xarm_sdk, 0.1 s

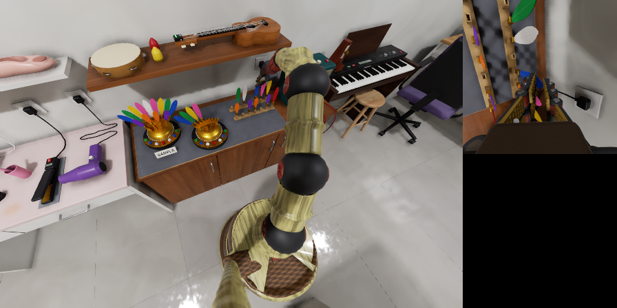R 860 -263 192, 58 6 -82, 81 8 58, 13. Base. Camera 44 168 809, 49 -15 -86, -29 -96 0
arm.set_servo_cartesian([859.6, -262.7, 191.9, 144.6, -0.2, 95.8])
arm.set_gripper_position(85)
base.move(0.0, 0.0, 0.0)

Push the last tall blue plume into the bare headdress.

arm.set_servo_cartesian([859.1, -262.2, 216.8, 143.1, -0.1, 95.8])
arm.set_gripper_position(0)
base.move(0.1, 0.0, 0.0)
